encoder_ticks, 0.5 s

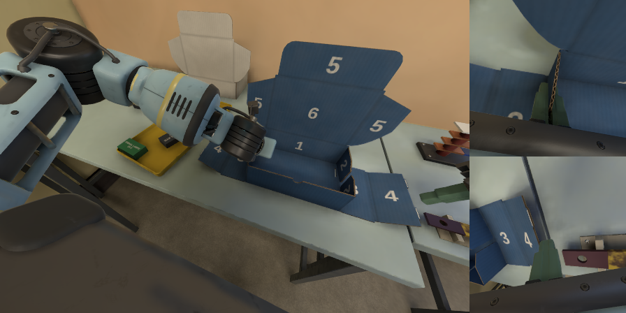R joints 119 63 -82 92 109 -81 29, 545 -325 48, 1 42 -91, -2 -91 -42, 0. L joints 138 28 -115 116 47 -70 100, 580 95 28, 68 -2 -73, -4 -100 0, 2. Torso joints 296. Base. Head 22 49. Camera 219 29 393, 61 24 -76, 37 -93 0
3400,2761,1118,3092,3292,1124,2381,0,3618,2361,740,3368,2585,1255,3191,2,296,0,0,2048,2297,2608

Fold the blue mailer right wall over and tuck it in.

3392,2747,1117,3073,3290,1126,2365,0,3613,2357,734,3364,2575,1252,3195,0,296,0,0,2048,2296,2608
